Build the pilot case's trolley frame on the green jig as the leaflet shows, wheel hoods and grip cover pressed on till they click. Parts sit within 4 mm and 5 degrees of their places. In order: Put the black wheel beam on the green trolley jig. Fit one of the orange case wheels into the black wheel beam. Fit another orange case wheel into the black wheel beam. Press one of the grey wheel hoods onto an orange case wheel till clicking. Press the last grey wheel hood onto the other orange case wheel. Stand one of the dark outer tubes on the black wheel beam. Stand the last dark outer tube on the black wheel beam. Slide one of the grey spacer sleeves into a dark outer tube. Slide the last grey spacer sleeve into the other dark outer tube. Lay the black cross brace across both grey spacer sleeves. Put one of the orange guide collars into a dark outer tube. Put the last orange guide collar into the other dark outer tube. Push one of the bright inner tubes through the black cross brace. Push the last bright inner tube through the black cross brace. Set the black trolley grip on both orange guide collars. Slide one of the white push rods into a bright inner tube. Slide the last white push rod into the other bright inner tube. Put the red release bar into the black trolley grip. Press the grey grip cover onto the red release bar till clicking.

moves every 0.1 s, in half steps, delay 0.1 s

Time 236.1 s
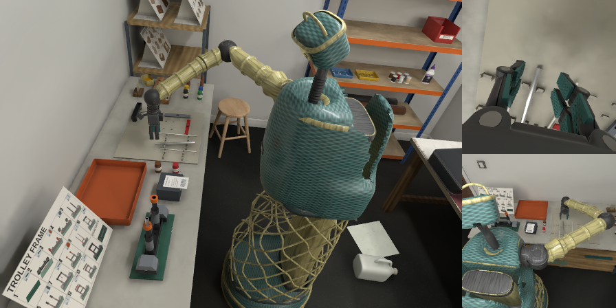C541 R427785609500600501494499600030e520683671

R501558498
R503542499
R501524498
R501514498
hold
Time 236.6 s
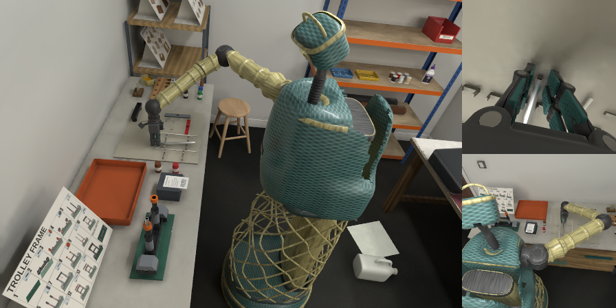C541 R427797609500600500494500600024e518687670

hold
R500498500500500500482
hold
hold
hold
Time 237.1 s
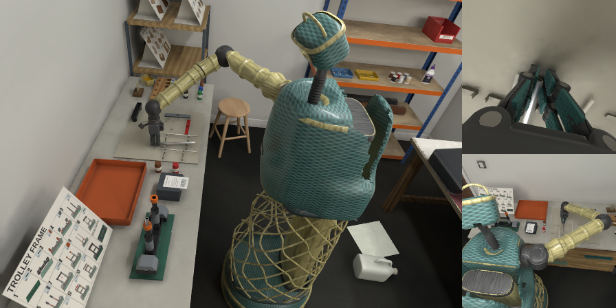C541 R427797609500600500494500600013e518687670

hold
hold
R499480497
R500458496
R502428494502500501500e516478512
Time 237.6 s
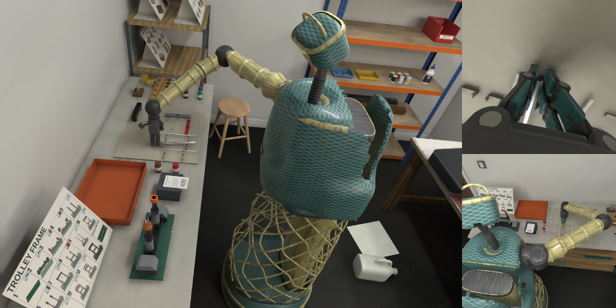C541 R427795609499600500494500600013e519685670

R503410488501498503500
R505402470499498509500
R510406452499498513500
R511412438498496518500
R513418428496496521500
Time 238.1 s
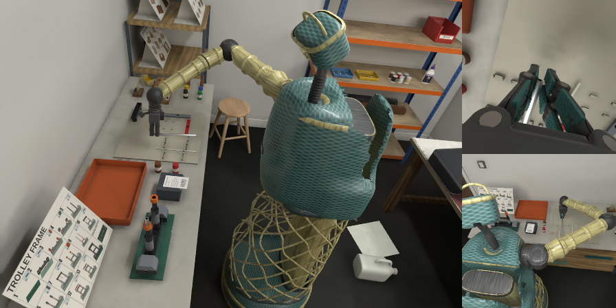C541 R428773603492600500493499600013e524678674

R516426420494496525500
R516432415495494526500e508488505
R516436413497494527500
R516440408494496527500
R516442408493496529500
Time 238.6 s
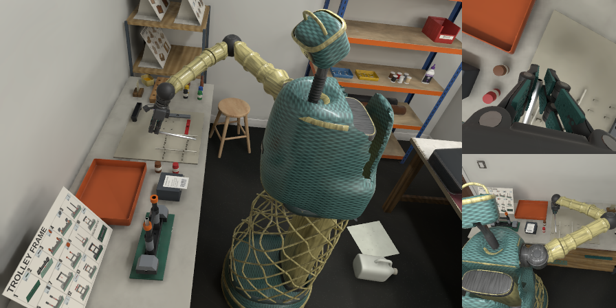C541 R433752579467594496488500599013e526672674

R519442408495494530500
R519442408495494530500e478490483
R516442408496494528500e469494478
R517444407496494528500e462494473
R517444407496494528500e457490470
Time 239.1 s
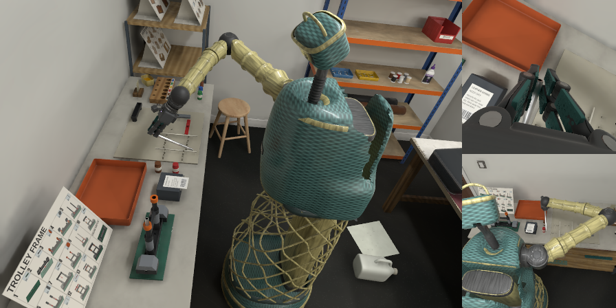C541 R437736555443581490483500599013e518669669

R519444408495494530500
R519444408495496530500
R516444408493496529500
R516444408492494528500
R519444408492494528500
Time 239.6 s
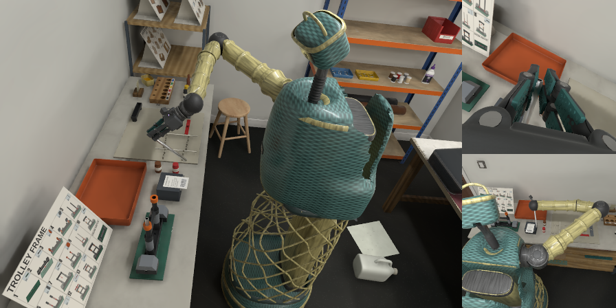C541 R442721530423562483479500598013e504666656

R519442408491494530500e441502436
R519442408492494531500
R518444409492496531500
R519444408492496528500
R519444408492494528500
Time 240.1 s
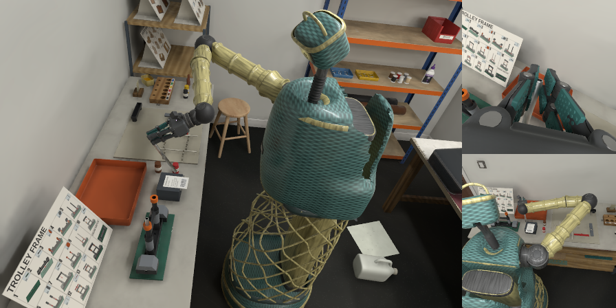C541 R447705505411537475474501596013e487664636

R519444408491494530500
R519444408491494530500
R517446407492496531500
R518450405492496531500
R519458408491494530500
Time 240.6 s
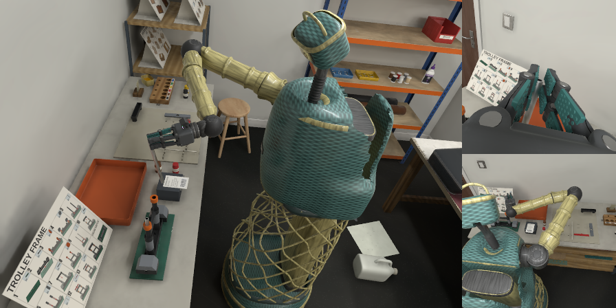C541 R452690480406510469469501595013e474661609

R518470416492494528500
R512494444495496518500
R506512468498498511500
R503512488
hold
